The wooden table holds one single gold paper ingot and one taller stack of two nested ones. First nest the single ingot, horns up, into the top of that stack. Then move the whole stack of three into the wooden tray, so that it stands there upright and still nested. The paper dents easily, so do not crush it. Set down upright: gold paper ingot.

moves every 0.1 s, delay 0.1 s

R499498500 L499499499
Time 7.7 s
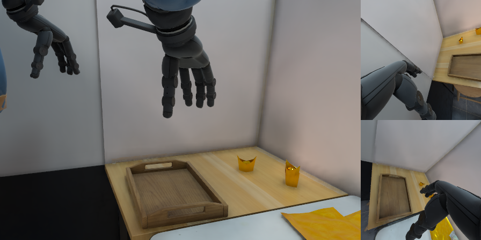C512 R501523404500600500542500591096t517487622i529606624m506607625r482607621e494475303 L424511451500600500457500409096t517513622i529394623m506393625r482393621e351510423

R502498505t500503501i500498501m500499500r500498500 L496500499
R507498514500498499500t500511503i500494502m500497501r500496500 L492502499499501499500e490502505
R513497524500497498500t500501500i500499500m500499500 L489505500498502498500e485503505
R518495531501496498500t500516503i499491502m500493500r500494500 L488506500498502497500e483504501
R521495536501496498500t500501500i500498500m500499500r500498500 L486507499498503497500
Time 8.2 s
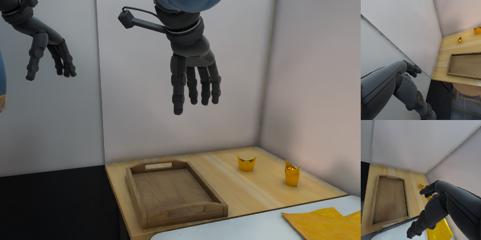C512 R506523413502600500539499592092t517494624i529601625m506604625r482602621e501475313 L421514451502600498455499410096t517513622i529394623m506393625r482393621e345511424

R523495540501496497500t500501500i500497500m500496500r500496500 L485507499497503498500
R525494542501495497500t500499499i500498499m500496500r500495500 L483509499497503497500
R525494542501495497500i500497499 L481510499497503497500
R524495543501495497500t500503500i500496500m500496500r500495500 L479511498496504497500e469503499
R524495543501495497500t500503500i500495500m500495500r500495500 L479511499496504496500e465499507
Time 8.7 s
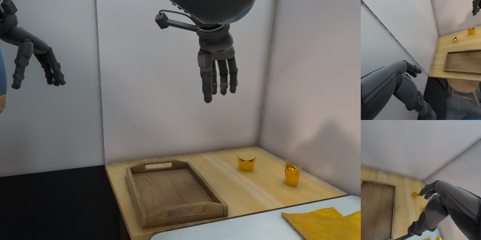C512 R521521436507600501530497595082t517498624i528595624m506598625r483595621e507480335 L412519450507599491450496414096t517513622i529394623m506393625r482393621e331513423

R524495543502495497500t500503500i499494501m500490500r500495500 L480511499496503496500e465498507
R524495543502495497500t500503500i500495500m500495500r500495500 L481510499497503497500
R524495542501495497500t500508500i500496500m500495500r500495500 L483508499497503497500
R524495542501495497500t500503500i500497500m500495500r500495500 L485508498497503497500
R522495540501495497500t500507500i500496500r500495500 L486507499497503497500
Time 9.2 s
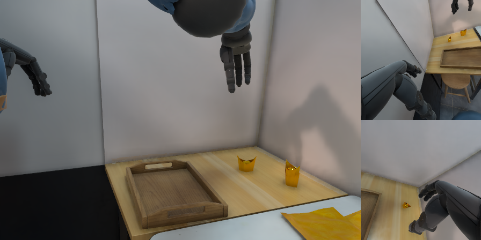C512 R535519460511599502521495598066t517506624i527588625m506589625r484587621e507481361 L403525449513598485444494417096t517513622i529394623m506393625r482393621e314512423

R520495535501496497500t500503500i500496500m500495500r500495500 L487506500498502498500
R515496528501497497500i500496500m500495500r500495500 L489505499499502499500
R511497522502498498500t500502500i500496500m500495500 L491504499499501499500
R506499513501498499500t500502500i500496500 L494502499499501499500
R502499505t500502500 L497500499
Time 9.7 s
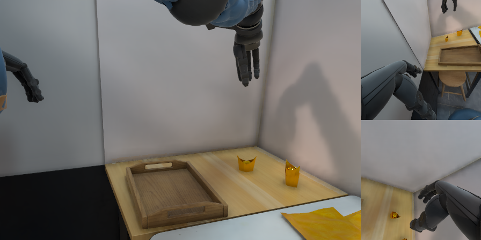C512 R544517474514599504515494599056t517509624i527582625m506581625r484581621e505476378 L398528449515597481441493419096t517513622i529394623m506393625r482393621e306511421

Rt500503500
Rt500500499 L499499499
Rt500508499i500495499m500497499
Rt499501500i500500499m500500499
Rt499501500i500501500m500501500
R498497499t500498500 L498499499
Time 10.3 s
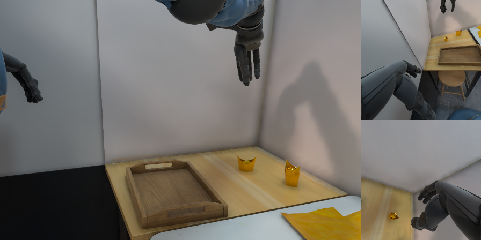C512 R544518475514599504515493599049t517514624i526578624m506579624r484581621e505476378 L398528449515597481441493420096t517513622i529394623m506393625r482393621e306511421

hold
hold
hold
R499500499 L499500499
R499504499e498507501 L499504499e501506498
R498509499e498515502 L499510499e503513496
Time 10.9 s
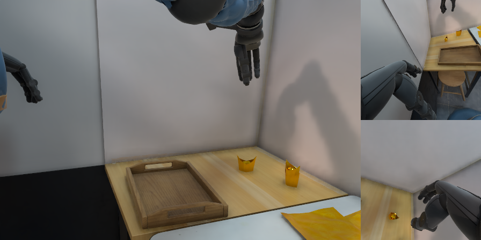C512 R544518475514599505515493599052t517513623i527580625m506581625r484581621e504477378 L398528449515597481441494420096t517513622i529394623m506393625r482393621e306512421

R498516499e499520502 L499516500e503520496
R499520500e499523502 L499520500e502522496
R499524499e499525502 L499524499e501523495
R498524499e499525501 L499524499e501522495
R499521499e500523502 L499522499e502522496
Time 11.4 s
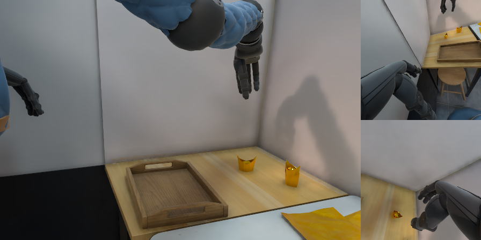C512 R544530474514599504515494599052t517513623i527580625m506581625r484581621e504490378 L398540449515597481441493420096t517513622i529394623m506393625r482393621e307523418

R499518500e501522502 L499519500e502522498
R499518500e501522502 L499519500e502522499
R499519499e501523501 L499520500e502522499
R499520499e501523501 L499520499e502522498
R499521499e501523501 L499520499e502522498
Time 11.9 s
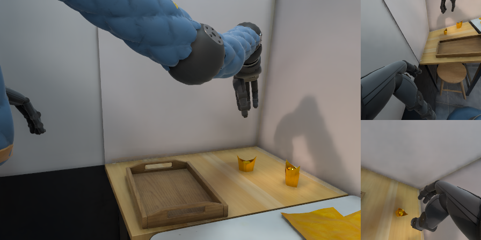C512 R544541474514599505515493599052t517513623i527580625m506581625r484581621e505503378 L398551449515597481441494420096t517513622i529394623m506393625r482393621e307535416

R499520499e501523501 L499521499499500500500e502521498
R499518499e501522501 L499519499e502521499
R499517499e502522501 L499518499e502521499
R499517499e502522501 L499518499e502521499
R499517500e502522501 L499518500e502521499
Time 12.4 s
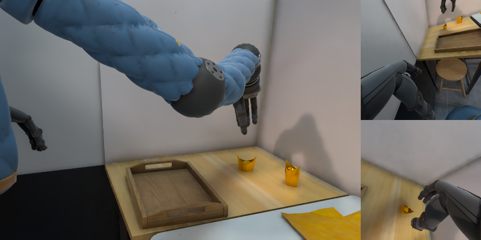C512 R544553474514599504515493599052t517513623i527580625m506581625r484581621e505515378 L398563449515597480441493420096t517513622i529394623m506393625r482393621e308547415

R499518500e502522502 L499519500e502521498
R498519500e502523501 L499520500e502521497
R498518499e502523501 L499518499e502521498
R499516499e502522501 L499517499e502521498
R499513499e503521501 L499515499e504521497
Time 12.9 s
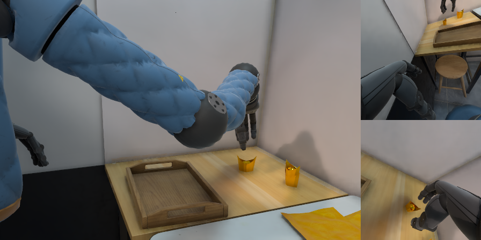C512 R544563474514599505515493599052t517513623i527580625m506581625r484581621e507528378 L398574449515597480441493420096t517513622i529394623m506393625r482393621e309558414

R499509499e504518501 L499511500e505520498
R499504499e502511501 L499505500501500500500e504512498
R499499499 Le502503498
hold
hold
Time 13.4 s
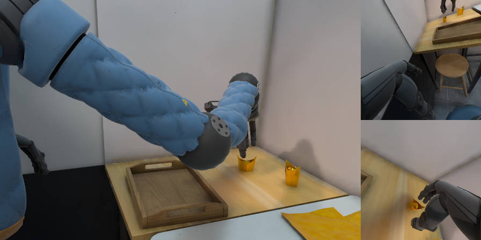C512 R544567474514599505515493599052t517513623i527580625m506581625r484581621e508532377 L398577449515597481441494420096t517513622i529394623m506393625r482393621e311563412

hold
hold
R502505507t500501500i500499500m500499500r500499500
R506512515500499499500i500499500r500498500
R508516520500498499500t500502500
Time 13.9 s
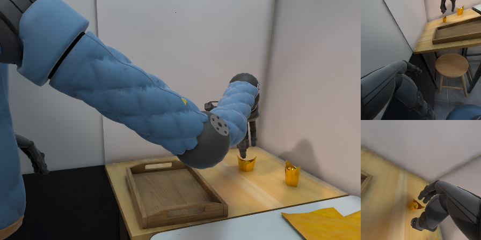C512 R545569476514599504515493599051t517513623i527580625m506581625r484581621e507532381 L398578449515597481441493420096t517513622i529394623m506393625r482393621e310563412

R508518520t500502500i500498500m500498500r500498500
R505518515501499500500i500499500m500499500r500498500
R503517509501499499500r500497500
R501514504i500499500m500499500r500498500
R500510502t500501500 L499499499
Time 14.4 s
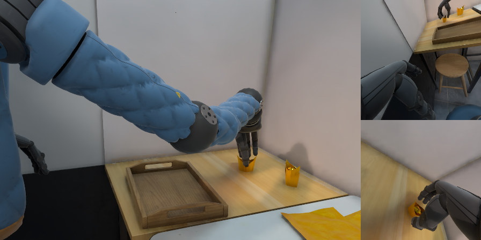C512 R548580485515599505512493599048t517515623i526579625m506579625r485577621e503530391 L398578449515597481441493420096t517513622i529394623m506393625r482393621e310563412

R499505500
hold
R499498499500500500500i500499500
Rt500502500i500498500m500498500r500498500
Rt500505500i500495500m500495500r500495500
Ri500495500m500495500
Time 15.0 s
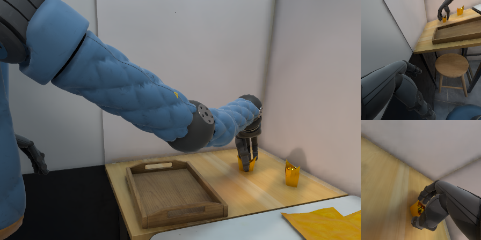C512 R549582485515599505512493599044t517517623i526577625m506577625r485576621e503531392 L398578449515597481441493420096t517513622i529394623m506393625r482393621e310563412

Rt500504500i500495500m500495500r500495500
Rt500504500i500495500m500495500r500495500
Ri500495500m500495500r500495500
Rt500504500i500495500m500495500r500495500
Rt500504500i500495500m500495500r500495500
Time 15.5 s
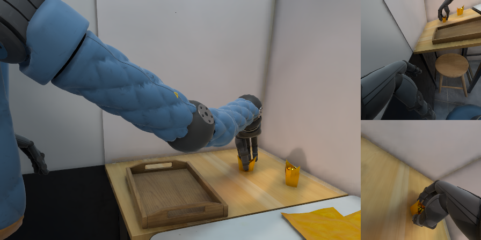C512 R549582485515599505512493599030t517523623i525569625m506569625r486568621e503531392 L398578449515597481441493420096t517513622i529394623m506393625r482393621e310563412

Rt499504500i500495500m500495500r500495500
Rt499499500i500497500m500500499r500495500
Rt500501500i500500499m500500499
hold
Ri500501500
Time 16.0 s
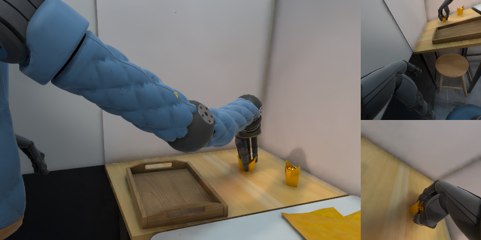C512 R548582485515599505512493599027t517523624i525565624m506567624r486561621e503531392 L398578449515597481441493420096t517513622i529394623m506393625r482393621e310563412

Rm500499500
Ri500499500
R500497499
R502491498500503500500
R505483496500506500500
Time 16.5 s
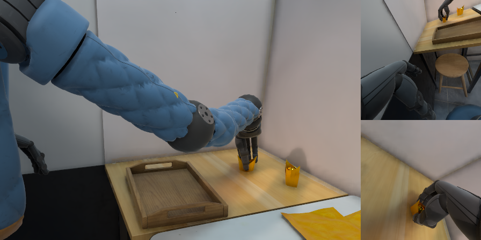C512 R549581485515599505513493599027t517523624i525566624m506567624r486561621e503530392 L398578449515597481441493420096t517513622i529394623m506393625r482393621e310563412

R509476494500510500500
R512472493500512500500
R514473492500512500500
R514479492500512500500
R514485492500514500500
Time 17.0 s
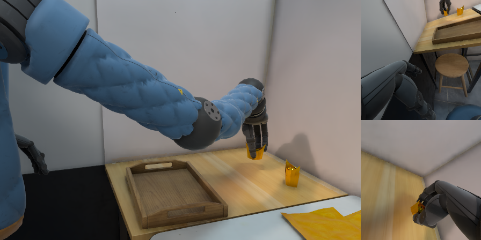C512 R555569482515599502532493595027t517523624i525565624m506567624r486561621e506528389 L398578449515597481441493420096t517513622i529394623m506393625r482393621e310563412

R514488492500517499500
R514490492500518499500
R515492492500518500500
R517494491500517500500
R517495491500517500500
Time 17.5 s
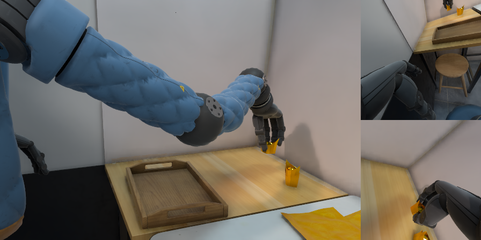C512 R564564477515599497560493579027t517523624i525565624m506567624r486561621e506526391 L398578449515597481441493420096t517513622i529394623m506393625r482393621e310563412

R517496490499518500500
R517496490500518499500
R517496490500517499500
R517496491500517500500
R516496491500516500500
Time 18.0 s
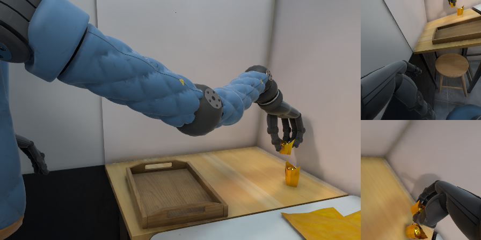C512 R574563472513599493583493555026t517523624i525565624m506567624r486561621e506522397 L398578449515597481441493420096t517513622i529394623m506393625r482393621e310563412

R512496492499514499500
R506497495499508499500
hold
R499498499
hold
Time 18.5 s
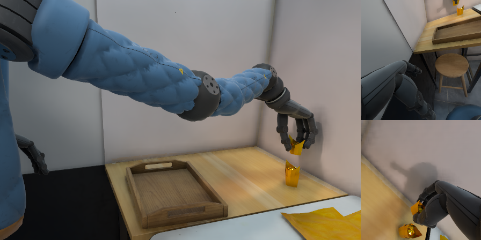C512 R579563470512599490591493541026t517523624i525565624m506567624r486561621e506518400 L398578449515597481441493420096t517513622i529394623m506393625r482393621e310563412

R498498498
R495499491501499500500
R492500482501498500500
R490501479500498500500
R491501482500498500500
R493504488500498500500
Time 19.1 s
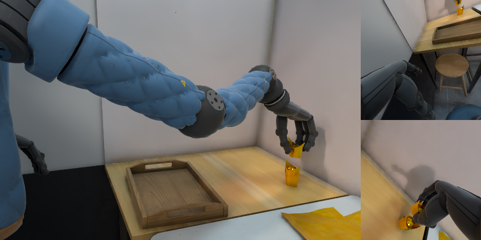C512 R576563463513599491590493543026t517523624i525565624m506567624r486561621e507526389 L398578449515597481441493420096t517513622i529394623m506393625r482393621e310563412

R495507492
R497510496
R499511499
R499510500
R498508500
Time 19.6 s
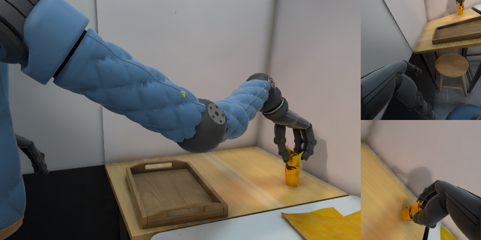C512 R575569461513599491589493545026t517523624i525565624m506567624r486561621e507529387 L398578449515597481441493420096t517513622i529394623m506393625r482393621e310563412

R498506499
R499505499
R499503500t500501500
Rt500499500i500501500m500501500r500501500
Rt500498500i500502500m500502500r500502500
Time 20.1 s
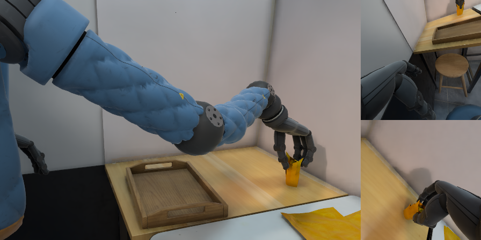C512 R575573461513599491589493545026t517523624i525565624m506567624r486561621e506530387 L398578449515597481441493420096t517513622i529394623m506393625r482393621e310563412

Rt500497500i500503500m500503500r500503500
Rt500497500i500504500m500503500r500504500
Rt500497500i501506500m500505500r499510500
Rt500499500r499510500
hold
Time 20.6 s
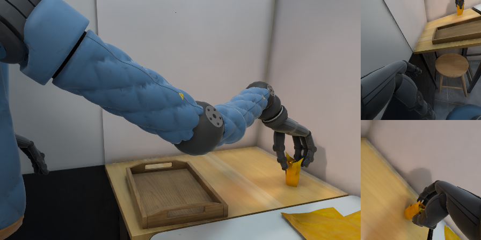C512 R575573461513599491589493545036t517520624i526571624m506572625r485568621e506530387 L398578449515597481441493420096t517513622i529394623m506393625r482393621e310563412

hold
hold
hold
R499503498504501502500t500496499i500504500m500504500r500504500
R499509497508502503500t500499499i500502500m500502500r500502500
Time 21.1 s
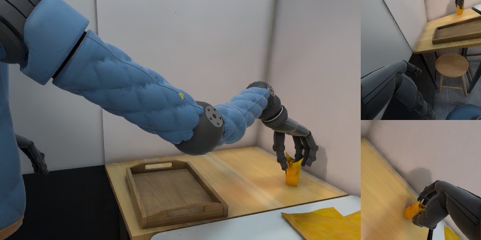C512 R575573460511599493590493544039t517519624i526574624m506574625r485574621e506530386 L398578449515597481441493420096t517513622i529394623m506393625r482393621e310563412

R500513497510503504500t500497500i500503500m500503500r500503500
R500514497511504505500t500499500i500501500m500501500r500501500
R499513497510503505500
R499509497507502503500
R499503498504502501500
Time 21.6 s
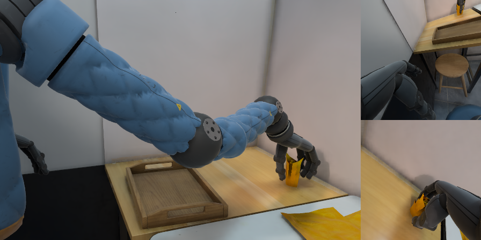C512 R575581460503599510592493538044t517517623i526576624m506577625r485577621e505535382 L398578449515597481441493420096t517513622i529394623m506393625r482393621e310563412

hold
hold
Rt500503500i500498500m500497500r500497500
Rt500505500i500496500m500495500r500495500
Rm500495500r500495500
Rt500504500i500496500m500495500r500495500
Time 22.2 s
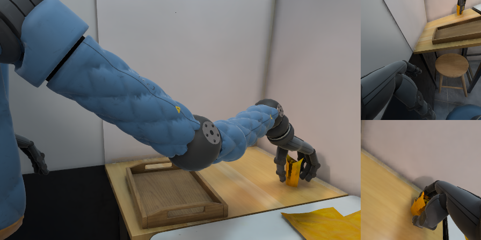C512 R575581460503599511593493537036t517521623i526573624m506573625r485573621e504535381 L398578449515597481441493420096t517513622i529394623m506393625r482393621e310563412

Rt500504500i500496500m500495500r500495500
Ri500496500m500495500r500495500
Rt500504500i500496500m500495500r500495500
Rt500501500i500496500m500498500r500495500
Rt500499500i500496500m500501500r500495500
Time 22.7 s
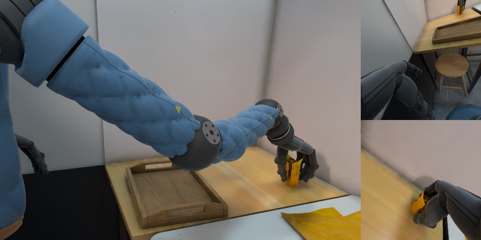C512 R575581460503599511593493537027t517524624i525567624m506567625r486565621e504535381 L398578449515597481441493420096t517513622i529394623m506393625r482393621e310563412

Ri500496500m500501500r500495500
Rt500502500i500501500m500498500r500498500
hold
Rt500504500
Ri500499500
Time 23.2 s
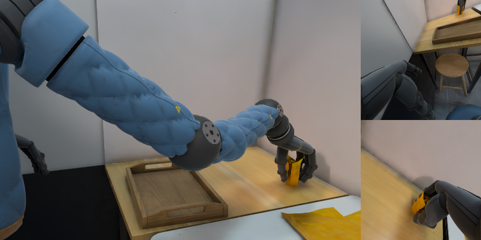C512 R575581460503599511593493537027t517524624i525567625m506567625r486561621e504535381 L398578449515597481441493420096t517513622i529394623m506393625r482393621e310563412

Ri500499500r500499500
Rm500498499
R496493499500499500500e503498497
R492488498
R488484497500499500500
R483482496500498500500
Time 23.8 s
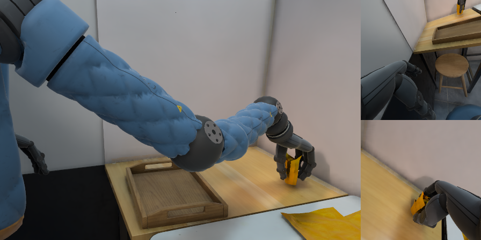C512 R573578459503599511592493538026t517524624i525567625m506567625r486561621e505535378 L398578449515597481441493420096t517513622i529394623m506393625r482393621e310563412

R478485496500498500500
R473489495500497500500
R467492493500497500500
R462494492500497501500
R457495492500496501500
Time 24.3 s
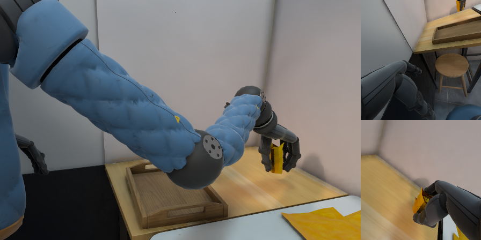C512 R559573457503599511590492542026t517525624i525567625m506566625r486560621e503541368 L398578449515597481441493420096t517513622i529394623m506393625r482393621e310563412

R454495492500495500500
R452495491500495500500
R452495491500496501500e493508484
R452495491499496501500
R452495491499495501500
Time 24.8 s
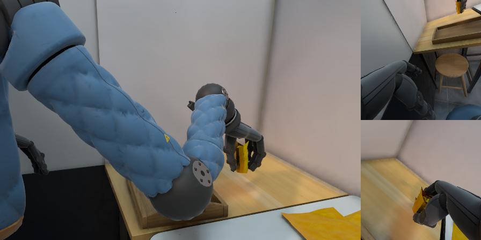C512 R534570452502599512587492549026t517525624i525567625m506566625r486560621e498546358 L398578449515597481441493420096t517513622i529394623m506393625r482393621e311564412

R452495491500495501500
R453496491500496500500
R455496492500496500500
R458495493500496500500
R464496494499496501500
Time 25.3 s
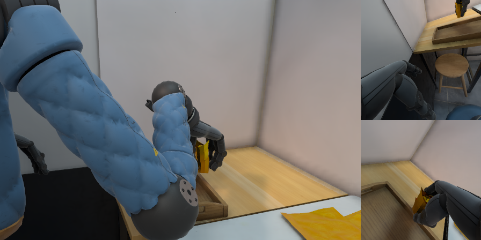C512 R509568447501599512582492556026t517525624i525567625m506566625r486560621e492551353 L398578449515597481441493420096t517513622i529394623m506393625r482393621e311564412

R470497494499497501500
R477497495500498500500
R483497497
R491498498500499500500
hold
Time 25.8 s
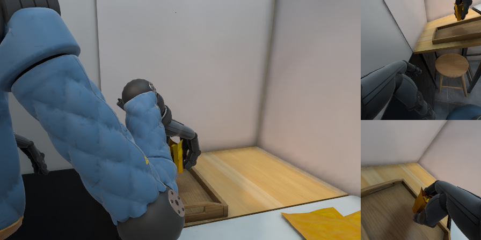C512 R496567445500599512580493559026t517525624i525567625m506566625r486560621e489553353 L398578449515597481441493420096t517513622i529394623m506393625r482393621e311564412

hold
hold
R496506499
R492513499
R492517499e495503495
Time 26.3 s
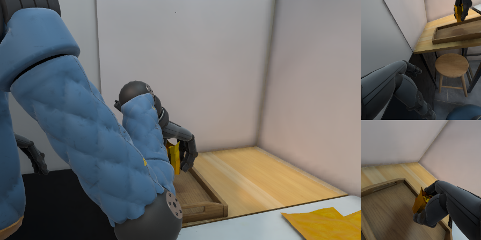C512 R494571445500599512580493560026t517525624i525567625m506566625r486560621e487554352 L398578449515597481441493420096t517513622i529394623m506393625r482393621e311564412

R494517499e497501495
R497514499
R499510499
R499508500
R499506499
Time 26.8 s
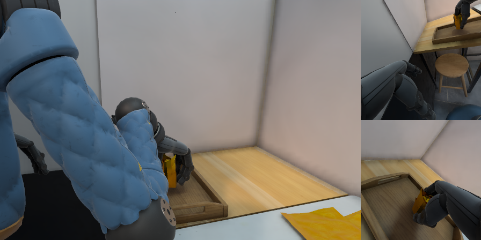C512 R493578445500599512580493560026t517525624i525567625m506566625r486560621e486555349 L398578449515597481441493420096t517513622i529394623m506393625r482393621e311564412

hold
hold
R500499500
hold
Rt500501500m500499500
hold
